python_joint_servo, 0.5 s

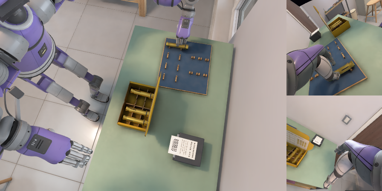R joints 102 66 -30 122 79 -108 44, 435 -283 376, 0 0 -100, 100 0 0, 96, tips 15 -12 123, 21 106 124, 4 106 125, -13 107 122. L joints 85 44 -39 44 92 -90 -88, 564 371 69, 0 0 -100, -21 98 0, 15, tips 15 -25 124, 15 -68 125, 6 -44 74, -10 -40 66. Torso joints 420. Base. Camera 652 -227 912, -15 28 -95, 91 40 -3
right.servo_j([1.788, 1.148, -0.528, 2.137, 1.383, -1.894, 0.776])
right.gripper.move(0.096)
right.move_thumb(0.015, -0.012, 0.123)
right.move_index(0.021, 0.106, 0.124)
right.move_middle(0.004, 0.106, 0.125)
right.move_ring(-0.013, 0.107, 0.122)
left.servo_j([1.475, 0.777, -0.677, 0.774, 1.612, -1.574, -1.541])
left.gripper.move(0.015)
left.move_thumb(0.015, -0.025, 0.124)
left.move_index(0.015, -0.068, 0.125)
left.move_middle(0.006, -0.044, 0.074)
left.move_ring(-0.010, -0.040, 0.066)
torso.move(0.420)
base.move(0.000, 0.000, 0.000)

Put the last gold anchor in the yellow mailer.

left.servo_j([1.467, 0.766, -0.678, 0.751, 1.605, -1.560, -1.565])
left.move_index(0.015, -0.068, 0.126)
